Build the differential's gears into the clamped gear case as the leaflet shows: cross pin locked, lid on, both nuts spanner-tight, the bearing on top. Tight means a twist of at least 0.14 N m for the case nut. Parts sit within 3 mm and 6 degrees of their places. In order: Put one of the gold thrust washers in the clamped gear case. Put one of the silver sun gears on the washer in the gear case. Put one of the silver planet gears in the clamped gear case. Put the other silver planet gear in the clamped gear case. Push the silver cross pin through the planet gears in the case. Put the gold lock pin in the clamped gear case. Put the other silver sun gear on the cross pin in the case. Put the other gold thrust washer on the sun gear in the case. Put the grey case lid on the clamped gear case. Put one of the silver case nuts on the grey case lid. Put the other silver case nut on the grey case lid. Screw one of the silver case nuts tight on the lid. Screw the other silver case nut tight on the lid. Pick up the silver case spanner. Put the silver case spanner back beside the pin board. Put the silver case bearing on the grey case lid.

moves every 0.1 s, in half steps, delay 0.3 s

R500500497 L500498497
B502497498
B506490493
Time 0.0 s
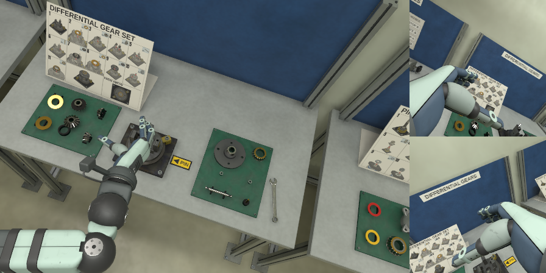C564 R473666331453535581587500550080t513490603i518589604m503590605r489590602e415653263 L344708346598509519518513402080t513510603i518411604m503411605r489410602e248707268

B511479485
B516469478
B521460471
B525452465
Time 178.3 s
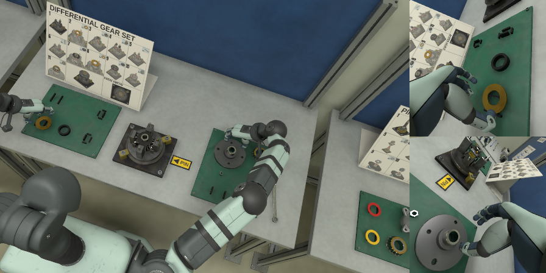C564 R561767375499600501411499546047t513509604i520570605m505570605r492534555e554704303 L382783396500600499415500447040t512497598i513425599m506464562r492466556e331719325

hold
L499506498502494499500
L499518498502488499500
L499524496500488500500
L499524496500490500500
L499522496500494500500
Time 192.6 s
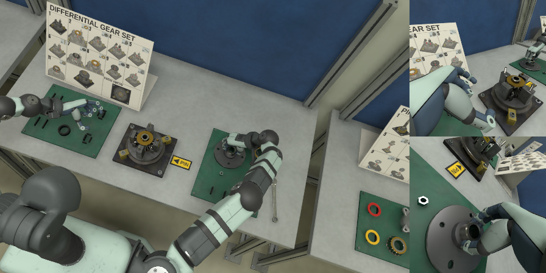C564 R560785375500600500411499546031t513513604i520558606m505556606r492534555e554713306 L438750380566567465453501412039t512496597i513425598m506464562r492466555e337713333

Ri499488497m500490497
Rt502520495m499490496r500500498
Rt502521495m499489496r500500498
Rr500500498
Rt502522494i498488496r500500498
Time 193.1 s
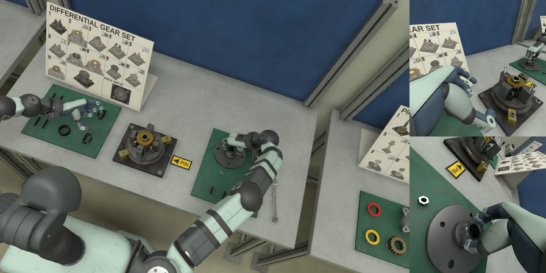C564 R560785375499600500411499546027t513516604i521557605m504556605r492534551e554713306 L438750380566567465453501412039t512496597i513425598m506464562r492466555e337713333

R499496496t502523494i498487496r500500498
R499492496t502524494r500501498
R499486496t502525493i498486496m500488495r500501498
R499482496t503528491i497485495m500487494
R495472497r500501499
R491458499503502501500r500501499 L497496497500500500500
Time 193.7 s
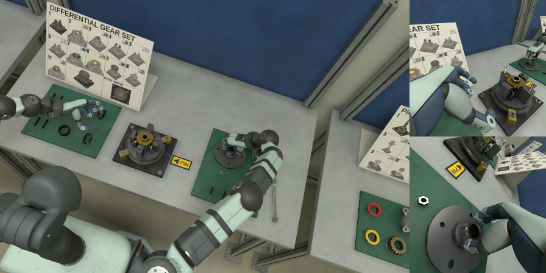C564 R561785375499600500411500547027t512516604i521557606m504556605r492535548e554713306 L439750380566567465453501412039t512496597i513425598m506464562r492466555e337713333

R485442499502504499500
R482422497500508500500 L497498497
R468416498500514500500
R451424497500524500500
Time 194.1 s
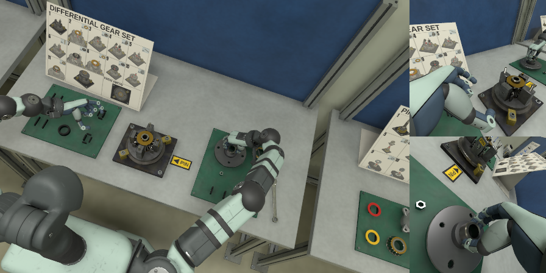C564 R560779375499600501412499548027t513516604i520557606m504555605r492536547e554707305 L439750380566567465453500412039t512496597i513425598m506464562r492466555e337713333

R436440498500532500500
R430452498500538500500
R429462496500538500500e461430477
R429466496500538500500e461440477
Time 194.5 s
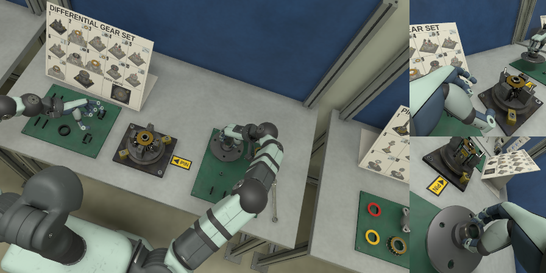C564 R551765375499600500421499562027t513516604i520557606m504555605r492536547e548690300 L439750380566567465453500412039t512496597i513425598m506464562r492466555e337712333

R430466498500538500500e458446482
R430464498502538499500 L499498496
R429464496500538500500
R429464496500538500500
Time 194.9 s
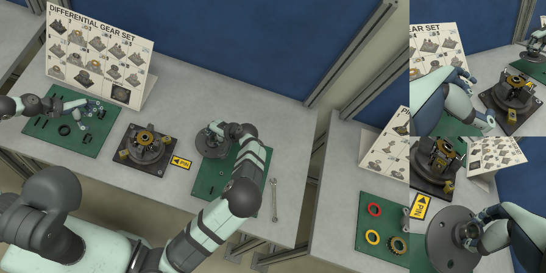C564 R534758375499600500445499584027t513516604i520557606m504555605r492536547e540676295 L439750380566567465453500412039t512496597i513425598m506464562r492466555e337712333

R430466498500538500500
R430468498500538500500
R430472498500538500500t501528491i498484495m500488495r500501500
R430476498502538499500
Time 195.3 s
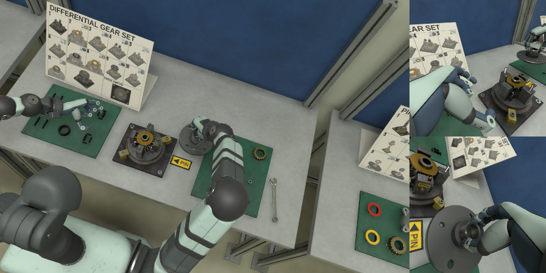C564 R521754374499600501467499595027t513516604i520557606m504555605r492536547e528666292 L438750380566567465453500412039t512496597i513425598m506464562r492466555e337712333

R431482495500538500500
R431484495500540500500
R432488497500540500500
R432492497500538500500
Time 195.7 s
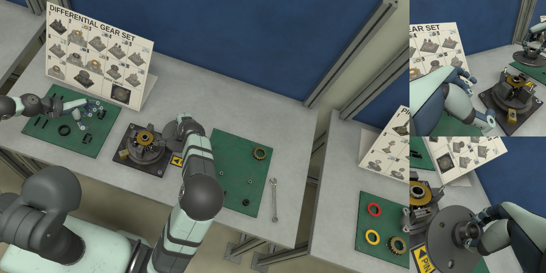C564 R504750374500600501499499600027t512517604i520557606m504556605r492537547e513660291 L438750380566566465453500412039t512496597i513425598m506464562r492466555e337712333

R434494497500538500500e435506513
R438494497500536500500e455512517
R446494497501532502500e472514522
R454494496501526502500e478514522
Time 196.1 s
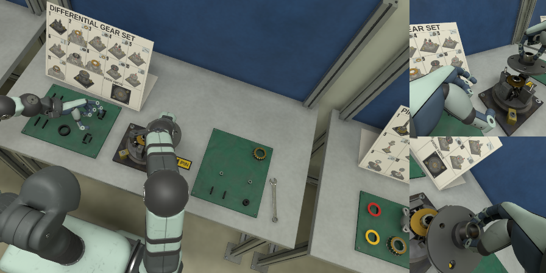C564 R489750374500600501527499596027t512517604i520557606m504556605r492537547e496659293 L438750380566566465453500412039t512496597i513425598m506464562r492466555e337712333

R466494494500520500500e484514520
R475492496502514499500e489512516
R486492496500510500500
R496492495
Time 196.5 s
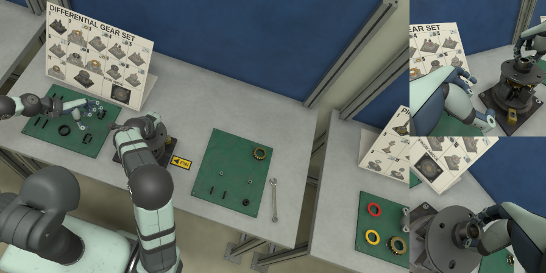C564 R480751374500600501542500591027t512517604i520557606m504556605r492537547e491662296 L438750380566566465453500412039t512496597i513425598m506464562r492466555e337712333

hold
hold
hold
hold
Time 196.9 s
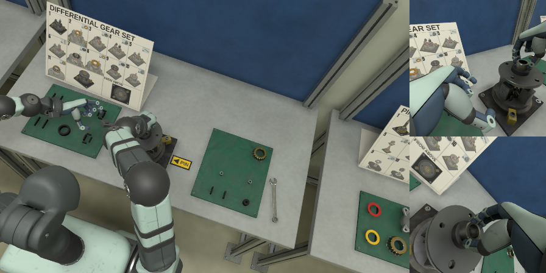C564 R478751374500600500546500589027t511517604i520557606m504556605r492537547e490662297 L438750380566566465453500412039t512496597i513425598m506464562r492466555e337712333

hold
R503490497
hold
hold
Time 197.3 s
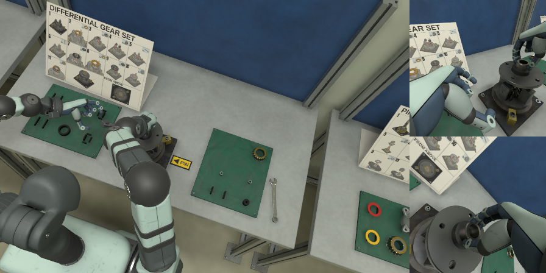C564 R479751374500600500546500589027t511517604i520557606m504556605r492537547e490662297 L438750380566566465453500412039t512496597i513425598m506464562r492466555e337712333

hold
R501494496503502501500
R501496496505502503500e512506511
R501498496505504503500t504528491i498483494m501487495e517508513
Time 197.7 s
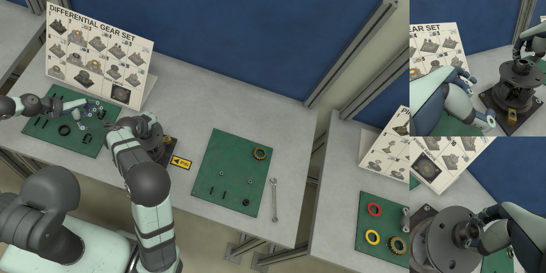C564 R479751374500600501546500589027t511517604i520557606m504556605r492537547e490662297 L438750380566566465453500412039t512496597i513425598m506464562r492466555e337712333

R503498495503504503500
R501498496
R501498496
R501500496
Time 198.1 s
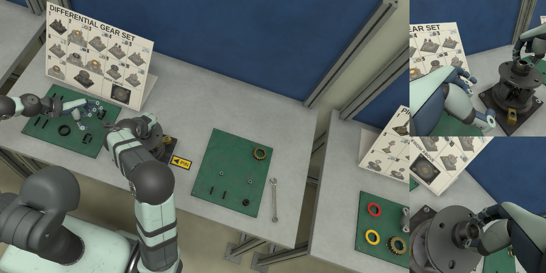C564 R479752374498600503548498587027t512517604i521557606m505556605r492537547e493663299 L438750380566566465453500412039t512496597i513425598m506464562r492466555e337712333

R501500496
R501502497
R501504497
R501504496
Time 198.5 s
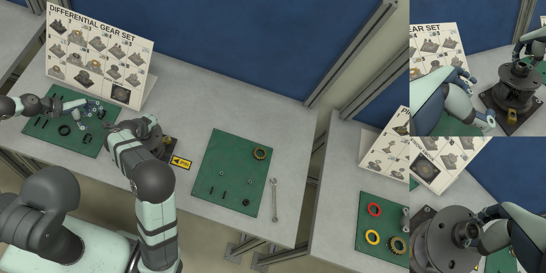C564 R479753374498600503548498587027t512516604i521557606m506556605r492537547e493664299 L438750380566566465453500412039t512496597i513425598m506464562r492466555e337712333

R501504496
R501504496
R501506496
R501506496
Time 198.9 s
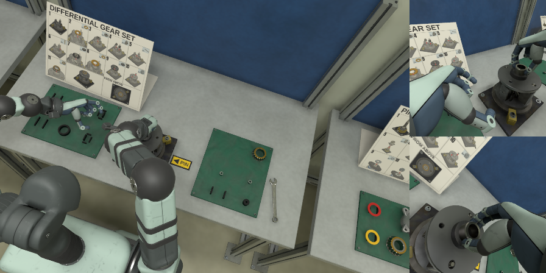C564 R479756374498600503548498587027t513516604i521557606m506556605r492537547e492665301 L438750380566566465453500412039t512496597i513425598m506464562r492466555e337712333

R501506496
hold
hold
R499500496t503521494i497487496m499490496
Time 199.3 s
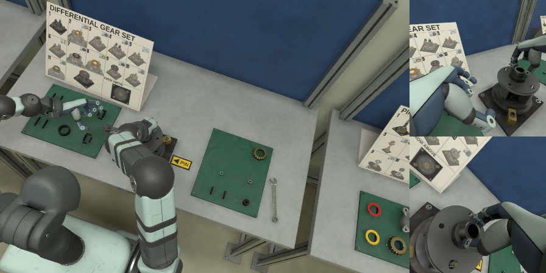C564 R479759374498600503549498587027t513516604i521557606m506556605r492537547e492666302 L438750380566566465453500412039t512496597i513425598m506464562r492466555e337712333

Rt501507499i499496499m500497499
Rt500499500i500501500m501500500
R501500496500500500500m501501500
Rt500499500
Ri500501500m500501500
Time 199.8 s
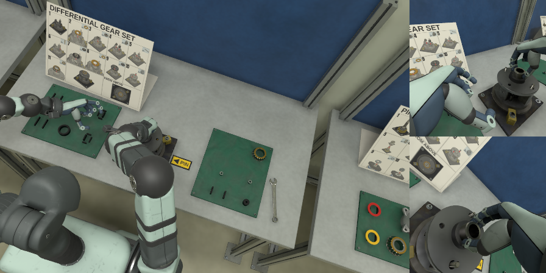C564 R479759374498600504549498587029t512515605i521558606m505557606r492537547e492666303 L438750380566566465453501412039t512496597i513425598m506464562r492466555e337712333

Rt500497500i500503500m500502500
Rt500495499i500507499m499507499r500499502
Rt500494500i499509499m499512499r500498505
Rt500496500m499510499r500498505
Rt500499500i499504500m500505500r500498505
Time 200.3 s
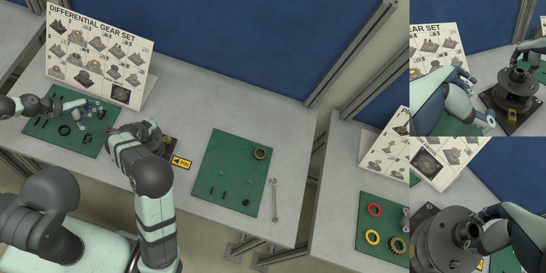C564 R479759374498600504549498587036t512512604i521562606m506560606r492536547e492666303 L438750380566566465453501412039t512496597i513425598m506464562r492466555e337712333

Rr500499504
R501496497m500499500
R501488497t500501500m500499500
R501480497
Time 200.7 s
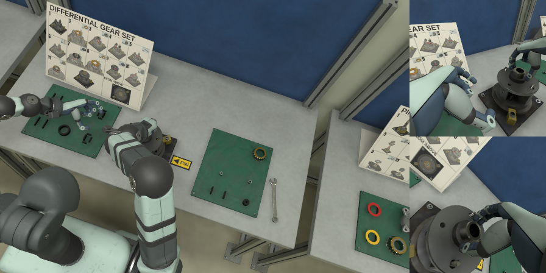C564 R479759374498600503549498587048t512509604i520569605m505570605r492534553e492666303 L438750380566566465453500412039t512496597i513425598m506464562r492466555e337712333

R501472497
R501468497
R501466497e517494494
R501466497e525498500
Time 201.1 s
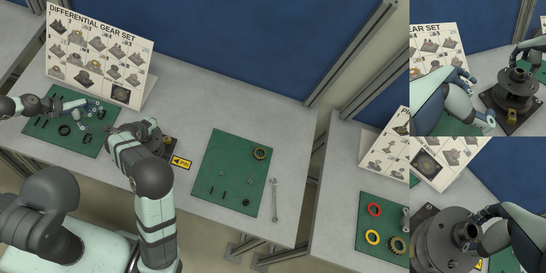C564 R479755374498600503549498587046t512510604i520569605m505569605r492534555e492665301 L438750380566566465453500412039t512496597i513425598m506464562r492466555e337712333

R503480497e518500503
R503492497
hold
hold
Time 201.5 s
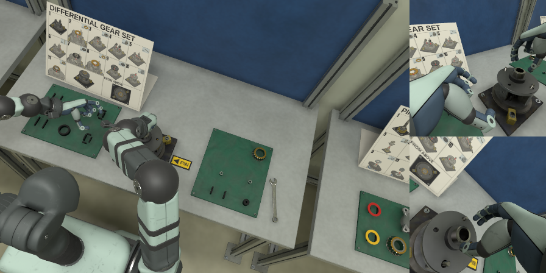C564 R479749374498600504549498587046t512510604i520569605m505569605r492534555e496663299 L438750380566566465453501412039t512496597i513425598m506464562r492466555e337712333

Ri500501500m500499500
Rt500495501i498506501m499491498
Rt500488501i496513501m499476484
Rt500483500i495515500m500471467
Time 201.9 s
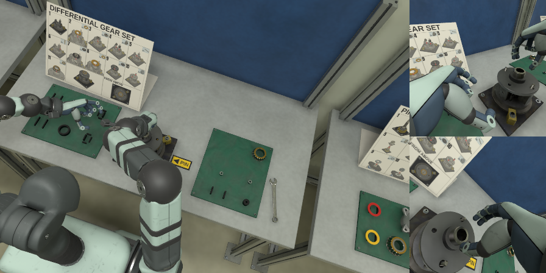C564 R479749374498600503549498587046t512510604i520569605m505569605r492534555e496663299 L438750380566566465453500412039t512496597i513425598m506464562r492466555e337712333

Rt501485498i495514497m501479463
Rm501491474
hold
Rm500499496
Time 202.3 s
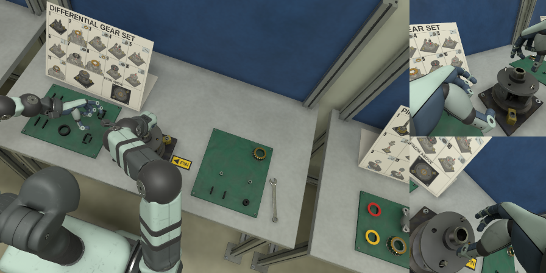C564 R479749374498600504549498587054t512496605i516584606m504541582r492534555e496663299 L438750380566566465453500412039t512496597i513425598m506464562r492466555e337712333

Rt500499500
Rm500500499
R503500497t499506501i499498500
R516502492500494500500t500509499i499495499
